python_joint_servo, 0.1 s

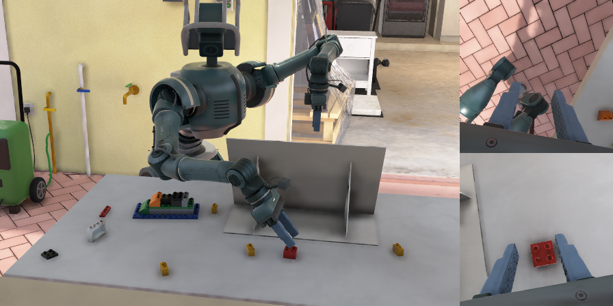R joints 62 46 -42 57 -103 66 -28, 668 -405 53, 56 28 -78, 43 -90 -1, 47. L joints 125 39 -108 113 -63 85 -75, 388 139 173, 0 0 -100, 61 -80 0, 40. Torso joints 223. Base. Camera 1402 -1508 737, -61 72 -33, 76 65 1
right.servo_j([1.086, 0.811, -0.732, 0.998, -1.794, 1.154, -0.490])
right.gripper.move(0.047)
left.servo_j([2.181, 0.685, -1.884, 1.966, -1.103, 1.483, -1.305])
left.gripper.move(0.040)
torso.move(0.223)
base.move(0.000, 0.000, 0.000)

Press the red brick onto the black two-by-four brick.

right.servo_j([1.076, 0.813, -0.731, 1.002, -1.794, 1.137, -0.486])
